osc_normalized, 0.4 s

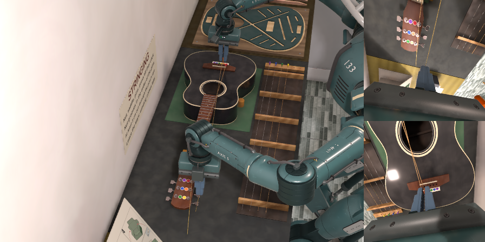R 528 -322 834, 1 1 -100, 100 -1 1, 5. L 484 341 859, -1 8 -100, -100 -5 1, 0. Base. Camera 284 1339 2086, 17 -71 -69, -98 -22 -2

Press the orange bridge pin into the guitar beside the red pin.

[0.001, 0.000, -0.026, 0.000, 0.000, -0.014, 1.00, 0.002, 0.000, -0.024, 0.000, 0.000, 0.000, 1.00, 0.000, 0.000, 0.000]
